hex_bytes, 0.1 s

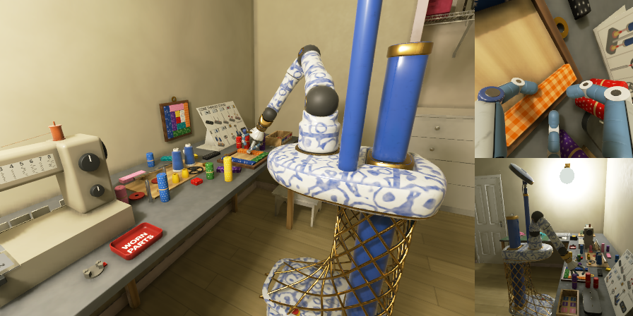R 50 401 1284, -46 84 30, 13 -27 95, 50, tips 0 -36 138, 25 15 133, -29 17 135. Base. Camera 437, -1 34 94, 100 4 0

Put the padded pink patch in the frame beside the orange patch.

81C8107AD800800800A11800800800800800800800800800800800800
